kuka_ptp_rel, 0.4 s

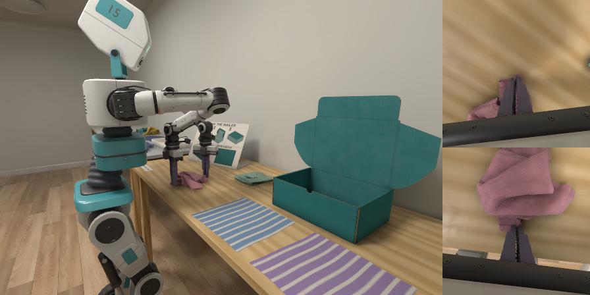R joints 94 14 -118 126 -103 66 112, 264 -45 24, -1 0 -100, 3 -100 0, 3. L joints 100 -1 -128 79 -69 56 112, 458 -9 17, 0 0 -100, 67 -74 0, 4. Torso joints 372. Base. Camera -98 -1043 405, 52 83 -20, 84 -54 0

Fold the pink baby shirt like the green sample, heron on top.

R: PTP_REL {A1 0.25, A2 0.12, A3 0.23, A4 0.25, A5 0.29, A6 0.17, A7 0.00}
R: GRIP(0.0)
L: PTP_REL {A1 -0.10, A2 0.49, A3 0.47, A4 -0.59, A5 0.05, A6 0.68, A7 -3.15}
L: GRIP(0.0)
